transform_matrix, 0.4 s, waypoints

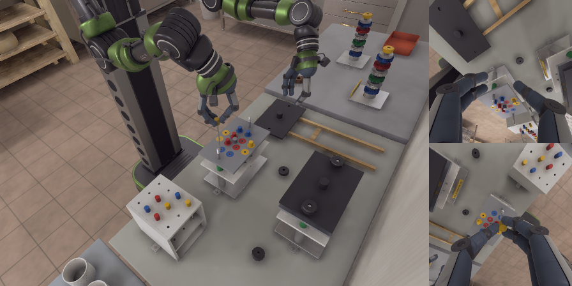R 599 -202 341, -3 -2 -100, -76 -65 4, 2, tips 0 -10 145, 12 10 146, -12 9 146. L 667 85 254, -9 -20 -98, 81 -58 4, 43, tips 0 31 145, 12 -29 147, -12 -29 146. Base. Camera 952 -577 800, -49 48 -73, 77 64 -9
right matrix: 0.646 -0.763 -0.029 0.599 -0.763 -0.646 -0.023 -0.202 -0.001 0.037 -0.999 0.341; gripper: 0.002; thumb: 0.000 -0.010 0.145; index: 0.012 0.010 0.146; middle: -0.012 0.009 0.146
left matrix: 0.579 0.811 -0.090 0.667 0.787 -0.584 -0.197 0.085 -0.212 0.043 -0.976 0.254; gripper: 0.043; thumb: 0.000 0.031 0.145; index: 0.012 -0.029 0.147; middle: -0.012 -0.029 0.146
base: 0.000 0.000 0.000

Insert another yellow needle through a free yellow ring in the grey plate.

right matrix: 0.694 -0.720 -0.031 0.630 -0.720 -0.693 -0.028 -0.125 -0.001 0.042 -0.999 0.323; gripper: 0.000; thumb: 0.000 -0.003 0.142; index: 0.012 0.004 0.144; middle: -0.012 0.004 0.144
left matrix: 0.579 0.811 -0.090 0.667 0.787 -0.584 -0.198 0.086 -0.213 0.044 -0.976 0.254; gripper: 0.044; index: 0.012 -0.030 0.147
